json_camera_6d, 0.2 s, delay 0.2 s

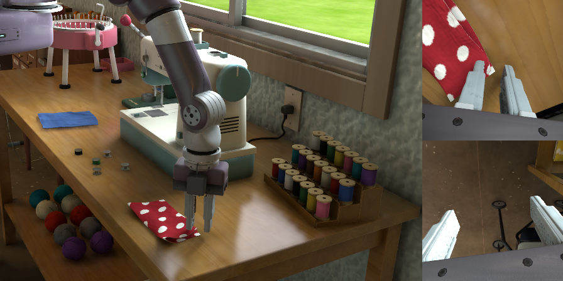R -379 -11 823, -4 94 35, 75 -20 63, 94. L -23 157 1085, -4 94 34, 98 10 -17, 24. Camera 1299, 4 -94 -35
{"right": {"position": [-0.379, -0.011, 0.823], "rotation": [-0.659, -0.287, 0.695, 0.751, -0.198, 0.630], "gripper": 0.094}, "left": {"position": [-0.023, 0.157, 1.085], "rotation": [0.197, -0.328, 0.924, 0.980, 0.103, -0.172], "gripper": 0.024}}

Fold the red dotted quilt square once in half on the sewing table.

{"right": {"position": [-0.380, -0.011, 0.823], "rotation": [-0.659, -0.286, 0.695, 0.751, -0.199, 0.630], "gripper": 0.094}, "left": {"position": [-0.023, 0.136, 1.077], "rotation": [0.197, -0.329, 0.923, 0.980, 0.097, -0.175], "gripper": 0.028}}
